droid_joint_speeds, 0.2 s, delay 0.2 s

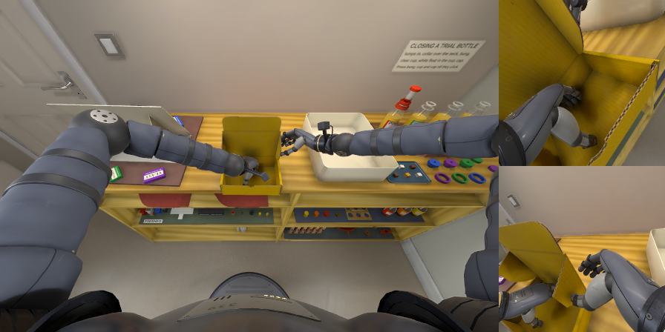R joints 100 43 -137 93 71 13 87, 596 -123 984, -4 79 -61, 100 7 3, 47, tips 13 14 124, 21 76 126, 4 76 126, -13 77 121, -27 79 109. L joints 87 15 -125 93 37 -43 88, 541 -5 856, 1 0 -100, -91 41 0, 78, tips 15 1 124, 21 -95 125, 3 -90 124, -12 -93 122, -28 -95 107. Torso joints 755. Base. Head 0 52. Camera 121 0 1461, 62 0 -78, 0 -100 0

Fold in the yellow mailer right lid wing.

[0.02, -0.01, -0.01, -0.01, -0.03, 0.00, 0.04, 0.52, 0.005, 0.007, 0.004, 0.000, 0.000, 0.000, 0.000, 0.000, 0.000, 0.000, 0.000, 0.000, 0.000, 0.000, 0.000, 0.00, 0.01, 0.00, 0.00, 0.01, 0.02, -0.01, 0.20, 0.000, 0.000, 0.000, 0.000, 0.000, 0.000, 0.000, 0.000, 0.000, 0.000, 0.000, 0.000, 0.000, 0.000, 0.000, -0.002, 0.000, 0.000, 0.00, 0.00, 0.00]
